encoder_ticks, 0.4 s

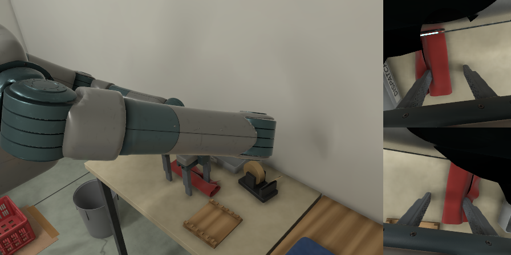R joints 66 20 -107 89 65 -66 -13, 541 -72 21, 0 0 -100, 100 1 0, 77. L joints 47 16 -78 86 -131 86 157, 542 31 21, 0 0 -100, -100 0 0, 76. Torso joints 895. Base. Camera -64 -754 916, 54 61 -58, 72 -69 -6
2798,2280,827,3063,2790,1302,1903,77,2582,2231,1165,3025,555,3023,3834,76,895,0,0,2048

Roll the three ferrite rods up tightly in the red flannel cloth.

2776,2307,799,3203,2708,1273,2034,76,2536,2269,1134,3170,515,3060,3935,76,896,0,0,2048
